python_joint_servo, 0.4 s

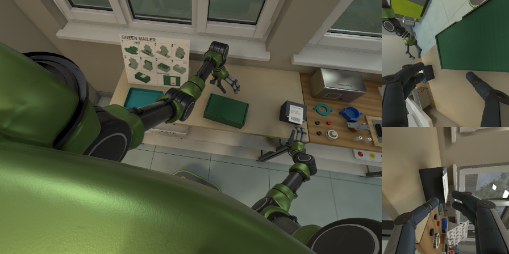R joints 27 3 73 36 -44 -54, 633 -367 84, 98 14 -11, 10 1 99, 24, tips 0 -21 145, 12 20 147, -12 20 147. L joints -5 38 55 8 -92 -100, 660 56 171, -17 -72 -68, 20 65 -74, 80, tips 0 49 145, 12 -48 147, -12 -48 147. Torso joints 678. Base. Camera 86 25 909, 35 17 -92, 43 -90 0
right.servo_j([0.478, 0.052, 1.276, 0.622, -0.762, -0.950])
right.gripper.move(0.024)
right.move_thumb(0.000, -0.021, 0.145)
right.move_index(0.012, 0.020, 0.147)
right.move_middle(-0.012, 0.020, 0.147)
left.servo_j([-0.084, 0.660, 0.958, 0.133, -1.609, -1.745])
left.gripper.move(0.080)
left.move_thumb(0.000, 0.049, 0.145)
left.move_index(0.012, -0.048, 0.147)
left.move_middle(-0.012, -0.048, 0.147)
torso.move(0.678)
base.move(0.000, 0.000, 0.000)

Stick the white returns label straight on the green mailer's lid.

right.servo_j([0.409, 0.166, 1.117, 0.601, -0.677, -0.891])
left.servo_j([-0.083, 0.659, 0.960, 0.133, -1.609, -1.746])
left.move_thumb(0.000, 0.049, 0.146)
